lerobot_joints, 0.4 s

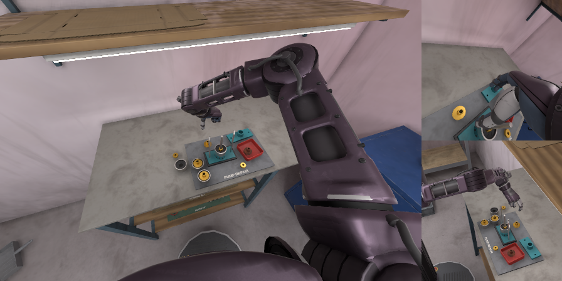R joints 106 10 -126 86 77 -79 133, 569 -61 1086, 5 4 -100, 59 -81 -1, 67, tips 13 -1 105, 20 80 105, 5 79 105, -8 34 55, -17 33 50. Torso joints 808. Base. Head -7 52. Camera 127 -11 1523, 62 -7 -78, -12 -99 0
{"j1.pos": 106.0, "j2.pos": 10.2, "j3.pos": -126.2, "j4.pos": 86.3, "j5.pos": 76.7, "j6.pos": -78.7, "j7.pos": 133.0, "grip.pos": 84, "thumb_x.pos": 12.7, "thumb_y.pos": -0.5, "thumb_z.pos": 104.6, "index_x.pos": 20.4, "index_y.pos": 79.7, "index_z.pos": 105.4, "middle_x.pos": 5.4, "middle_y.pos": 79.1, "middle_z.pos": 105.3, "ring_x.pos": -8.0, "ring_y.pos": 33.8, "ring_z.pos": 55.5, "little_x.pos": -17.5, "little_y.pos": 33.1, "little_z.pos": 50.0, "t1.pos": 808.0, "forward.pos": 0.0, "left.pos": 0.0, "turn_left.pos": 0.0, "pan.pos": -7.0, "tilt.pos": 51.6}

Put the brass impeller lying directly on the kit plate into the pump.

{"j1.pos": 93.3, "j2.pos": 2.5, "j3.pos": -128.2, "j4.pos": 68.7, "j5.pos": 75.7, "j6.pos": -77.0, "j7.pos": 130.4, "grip.pos": 84, "thumb_x.pos": 12.5, "thumb_y.pos": -0.5, "thumb_z.pos": 104.6, "index_x.pos": 20.4, "index_y.pos": 80.0, "index_z.pos": 105.3, "middle_x.pos": 5.4, "middle_y.pos": 79.0, "middle_z.pos": 105.4, "ring_x.pos": -8.0, "ring_y.pos": 33.8, "ring_z.pos": 54.9, "little_x.pos": -17.3, "little_y.pos": 33.1, "little_z.pos": 50.1, "t1.pos": 806.7, "forward.pos": -0.1, "left.pos": 0.0, "turn_left.pos": 0.0, "pan.pos": -7.0, "tilt.pos": 51.6}
